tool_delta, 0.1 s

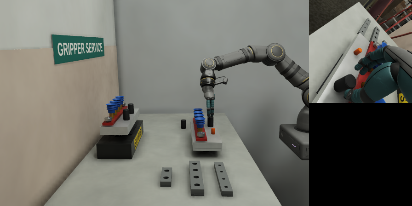R 227 295 1223, 0 100 0, -20 0 -98, 38, tips 12 14 104, 20 65 106, 6 65 105. Base. Camera 413, -1 20 98, 100 3 0

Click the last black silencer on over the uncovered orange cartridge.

R486483461500500511501t500500500i500500500m500500500
